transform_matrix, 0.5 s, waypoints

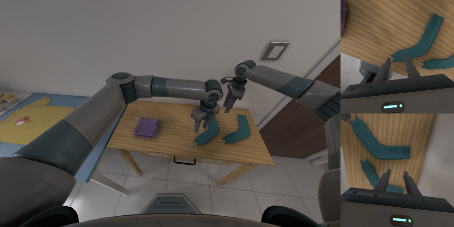R 651 -363 892, -3 1 -100, 99 -15 -4, 47. L 495 -171 888, 1 -3 -100, 44 -90 3, 47. Base. Head 0 48. Camera 137 -2 1417, 67 0 -75, 0 -100 0
right matrix: 0.145 0.989 -0.035 0.651 0.989 -0.145 0.005 -0.363 0.000 -0.035 -0.999 0.892; gripper: 0.047
left matrix: 0.898 0.440 0.015 0.495 0.440 -0.898 -0.029 -0.171 0.001 0.032 -0.999 0.888; gripper: 0.047
base: 0.000 0.000 0.000
head: -0.001 0.837

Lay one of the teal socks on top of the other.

right matrix: 0.144 0.989 -0.034 0.651 0.990 -0.144 0.008 -0.363 0.003 -0.034 -0.999 0.893
left matrix: 0.898 0.440 0.016 0.495 0.440 -0.897 -0.027 -0.170 0.003 0.031 -1.000 0.888
base: -0.013 -0.077 -0.106
head: -0.003 0.838
